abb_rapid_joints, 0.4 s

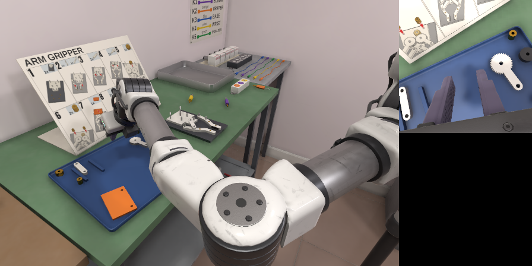R joints -66 79 87 99 111 58 -16, 869 104 76, 59 -20 -78, -32 -95 0, 30. Torso joints 633. Base. Camera 362 499 467, 43 -73 -53, -85 -53 4
MoveAbsJ [-66.4,78.7,86.6,99.4,110.6,57.5,-16.1], vmax, fine, tool0;
g_MoveTo 29.8;
Set_torso [633.1];
Set_base [0.0,0.0,0.0];

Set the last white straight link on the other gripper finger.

MoveAbsJ [-64.2,80.6,85.4,84.5,105.2,59.9,-9.8], vmax, fine, tool0;
Set_base [-0.1,0.0,0.0];
